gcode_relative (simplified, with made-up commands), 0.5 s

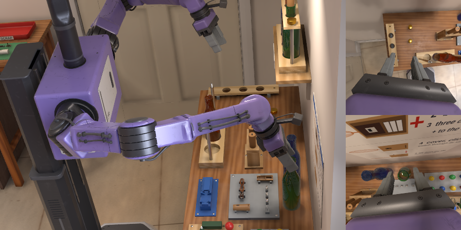R 663 -222 185, 45 2 -90, 4 -100 0, 52. L 471 330 251, 40 -13 -91, -31 -95 0, 44. Base. Camera 552 -1442 1288, -13 79 -60, 99 6 -13

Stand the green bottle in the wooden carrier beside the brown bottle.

T1 G91 G1 X6.7 Y0.0 Z-14.3
